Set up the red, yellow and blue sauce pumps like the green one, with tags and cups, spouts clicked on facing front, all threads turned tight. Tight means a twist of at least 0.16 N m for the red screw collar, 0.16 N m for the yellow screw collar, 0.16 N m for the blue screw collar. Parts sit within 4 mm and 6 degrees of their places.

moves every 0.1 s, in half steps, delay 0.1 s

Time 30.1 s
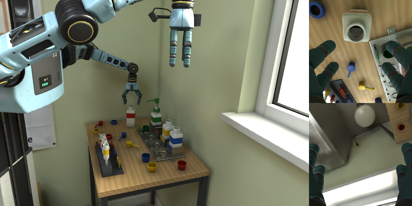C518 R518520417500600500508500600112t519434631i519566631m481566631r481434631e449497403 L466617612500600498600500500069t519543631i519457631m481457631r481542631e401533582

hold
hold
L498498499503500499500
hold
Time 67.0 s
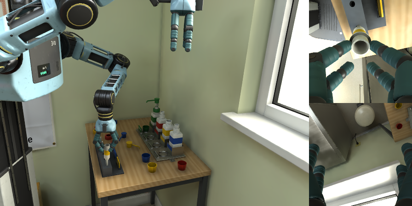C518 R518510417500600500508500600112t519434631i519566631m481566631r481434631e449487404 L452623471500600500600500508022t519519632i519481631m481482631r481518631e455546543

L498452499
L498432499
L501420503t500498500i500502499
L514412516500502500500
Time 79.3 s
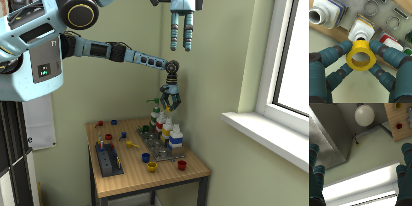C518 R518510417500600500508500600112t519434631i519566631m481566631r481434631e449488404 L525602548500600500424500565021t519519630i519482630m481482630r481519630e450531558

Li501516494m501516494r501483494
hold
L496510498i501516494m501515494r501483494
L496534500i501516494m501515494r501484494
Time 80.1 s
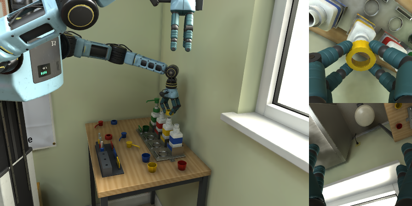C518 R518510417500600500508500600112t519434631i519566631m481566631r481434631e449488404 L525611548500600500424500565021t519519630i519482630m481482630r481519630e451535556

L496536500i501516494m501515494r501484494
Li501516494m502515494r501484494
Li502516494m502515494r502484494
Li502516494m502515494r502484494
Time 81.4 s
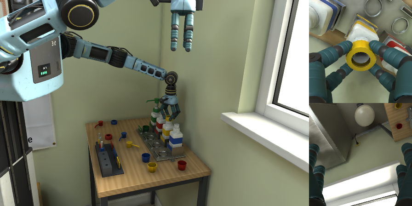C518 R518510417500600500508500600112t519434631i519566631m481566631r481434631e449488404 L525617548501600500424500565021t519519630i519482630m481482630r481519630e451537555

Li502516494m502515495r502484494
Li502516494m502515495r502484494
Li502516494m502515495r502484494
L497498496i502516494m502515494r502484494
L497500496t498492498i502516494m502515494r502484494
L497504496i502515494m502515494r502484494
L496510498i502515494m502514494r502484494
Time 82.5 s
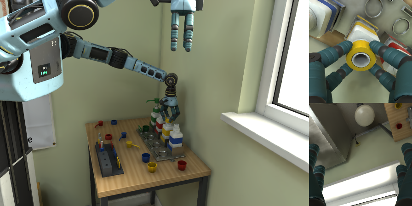C518 R518510417500600500508500600112t519434631i519566631m481566631r481434631e449488404 L525619548501600500424500565021t519519630i519482630m481482630r481519630e451539553

Li502513496m502513496r502486495
Li502513495m502513496r502486495
Li502513495m502512496r502487495
Li502512496m502512496r502487496
L496500498500526500500t499494498i502512496m502511496r502488496
L496500498500570500500i502511496m503511496r502488496
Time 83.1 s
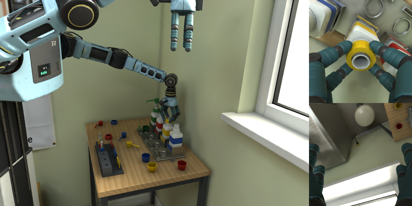C518 R518510417500600500508500600112t519434631i519566631m481566631r481434631e449488404 L525619548501600500424500565022t519519630i519481630m481482630r481519630e451539553

L496500498500610500500i503511496m503511496r503488496
L496500498501636498500i503512496m503511496r503487495
L496500498501644498500t499493498i503513495m503513495r503486495
L496500498501648498500i503514495m503513495r503486495
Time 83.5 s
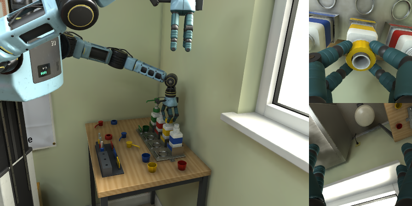C518 R518510417500600500508500600112t519434631i519566631m481566631r481434631e449488404 L525620548501600500473501596022t519519630i519481630m481482630r481519630e451539554

L496500498502648501500t499492498i503514495m503514495r503485495
L496500498502648501500i503514495m503513495r503485495
L499500497500646500500i503514495m503513495r503485495
L499500497500646500500i503513495m503513495r503486494
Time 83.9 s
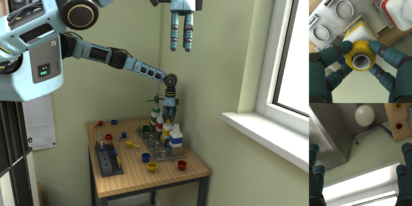C518 R518510417500600500508500600112t519434631i519566631m481566631r481434631e449488404 L524620548501600500553500585021t519519630i519482630m481482630r481519630e451539553

L499500497500646500500t499494498i503512496m503511496r503487495
L497500496500648500500i503511496m503511496r503488496
L497500496500648500500i503511496m503510496r503489496
L496500498500648500500i503512496m503511496r503488496
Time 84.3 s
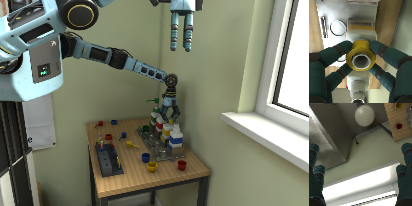C518 R518510417500600500508500600112t519434631i519566631m481566631r481434631e449488404 L524620548500600499598501518022t519519630i519481630m481482630r481519630e452539552

L498500499501648498500t499493498i503513495m503513495r503486495
L498500499501648498500t499492497i503515494m503515494r503485494
L497500496500648500500i503516494m503515494r503484494
L497500496500648500500i503515494m503515495r503484494
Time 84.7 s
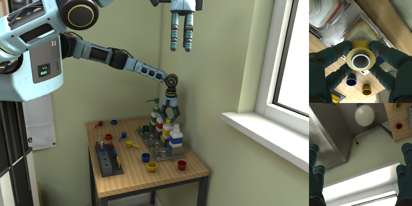C518 R518510417500600500508500600112t519434631i519566631m481566631r481434631e449488404 L524620548499600500579500439021t519519630i519481630m481482630r481519630e452539552

L497500496500648500500i503516494m503515495r503484494
L497500496500648500500t499491497i503516493m503516494r503483493
L496500498500646500500i503516493m503516494r503483493
L497500496500646500500i503516493m503516494r503483493
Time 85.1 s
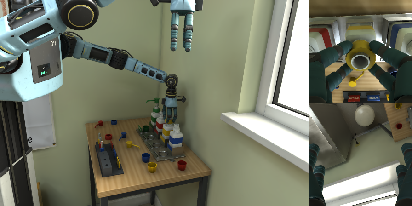C518 R518510417500600500508500600112t519434631i519566631m481566631r481434631e449488404 L524620548499600501508501400021t519519630i519481630m481482630r481519630e452539552

L496500498499648502500i503516494m503516494r503484494
L496500498499648502500i503516494m503516494r503484493
L496500498500648500500i503516494m503516494r503484493
L497500496500648500500i503516494m503516494r503483493
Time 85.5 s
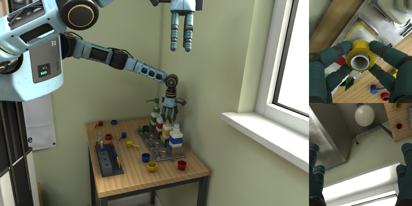C518 R518510417500600500508500600112t519434631i519566631m481566631r481434631e449488404 L524620548499600501432500427021t519519630i519481630m481482630r481519630e452539552

L497498496500622500500i503516494m503516494r503483494
L497498496500578500500i503516494m503516494r503484494
L496498498500536500500i503516494m503516494r503484494
Li503516494m503516494r503483494
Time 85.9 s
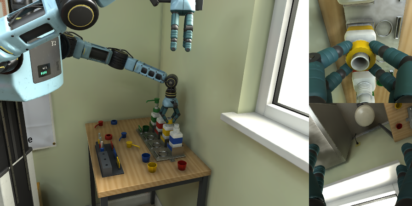C518 R518510417500600500508500600112t519434631i519566631m481566631r481434631e449488404 L525620548500600501402500481021t519519630i519481630m481482630r481519630e452539552

Li503516494m503516494r503483494
Li503516494m503516494r503483494
Lt499493498i502512496m502512496r502487496
Lt500498500i501504499m501504499r501496499
Lt500501500i500499500m500499500r500501500
Lt500503500i500497500m500497500r500503500
Lt500505500i500495500m500495500r500505500
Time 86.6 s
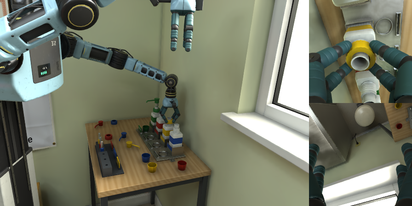C518 R518510417500600500508500600112t519434631i519566631m481566631r481434631e449488404 L524620548500600501401500483025t519520630i519480630m481480630r481521630e452539552

Lt499508500i500492500m500491500r500508500
Lt499508501i500492501m500491501r500508501
Lt499504501i500495501m500494501r500505501
L496498498500492500500m500498501r500502501
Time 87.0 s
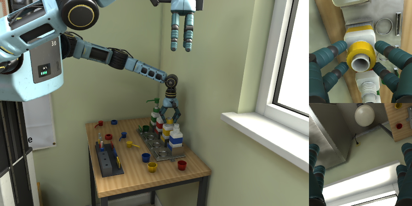C518 R518510417500600500508500600112t519434631i519566631m481566631r481434631e449488404 L525620548500600501401500483041t518529631i519472631m481472631r481528631e452539552

L496498498500456500500
L496498498500414500500
L497498496500380500500e508496489
L497498496500366500500
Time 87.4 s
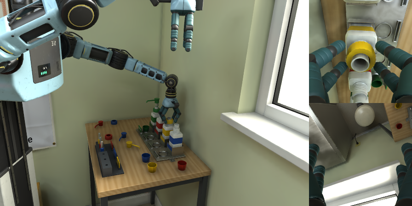C518 R518510417500600500508500600112t519434631i519566631m481566631r481434631e449488404 L524621548499600501414500449041t518528631i519471631m481471632r481529631e452539552

L497496496500362500500
L496496498501360498500
L496496498501360498500
L496498498501360498500
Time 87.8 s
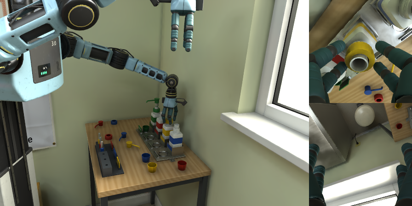C518 R518510417500600500508500600112t519434631i519566631m481566631r481434631e449488404 L525620548499600500476500403041t518528631i519471631m481471632r481529631e452539552

L496498498500360500500
L496498498500360500500
L496498498500360500500
L496496498500360500500
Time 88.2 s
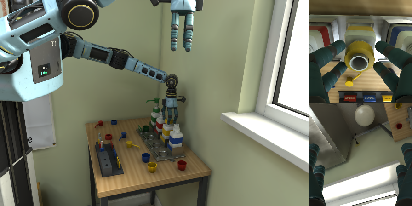C518 R518510417500600500508500600112t519434631i519566631m481566631r481434631e449488404 L525620548499600500552500415041t518528631i519471631m481471632r481529631e452539552

L496496498500360500500
L496496498500360500500
L495498497500360500500
L495498497500360500500
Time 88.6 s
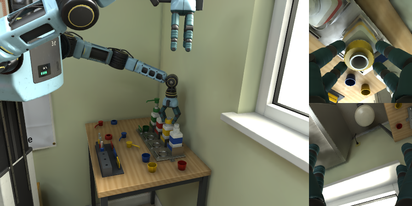C518 R518510417500600500508500600112t519434631i519566631m481566631r481434631e449488404 L525620548500600499597500477041t518528631i519471631m481471632r481529631e452539552

L496498498500360500500
L496498498502360501500
L496498498502360501500
L496498498500366500500
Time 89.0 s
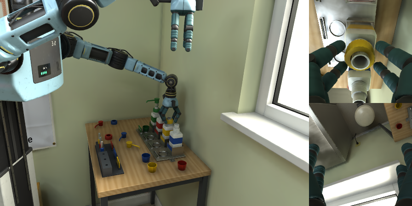C518 R518510417500600500508500600112t519434631i519566631m481566631r481434631e449488404 L525620548500600499585500553041t518528631i519471631m481471632r481529631e452540552

L496498498500404500500
L496498498500446500500
hold
Lt500495500i500505500m500506500r500495500
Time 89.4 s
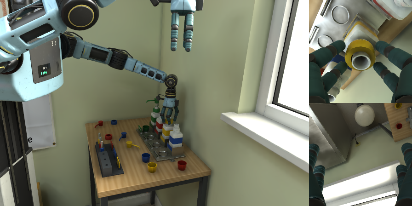C518 R518510417500600500508500600112t519434631i519566631m481566631r481434631e449488404 L525621548501600499555500583041t518528631i519471631m481471632r481529631e452540553

hold
Lt500495500i500505500m500506500r500495500
Lt500495500i500505500m500505500r500494500
Lt500498499i500502499m500504499r500497499
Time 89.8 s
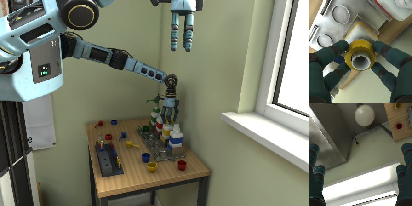C518 R518510417500600500508500600112t519434631i519566631m481566631r481434631e449488404 L525621548500600499555500584031t518523631i519476631m481478632r481523631e452540553

Lt500494498i500509498m500510497r500491497
Lt500493498i500511497m500511496r500490497
Lt500492498i500512497m500512496r500489497
L495496497501508498500t500492498i500512496r500490497
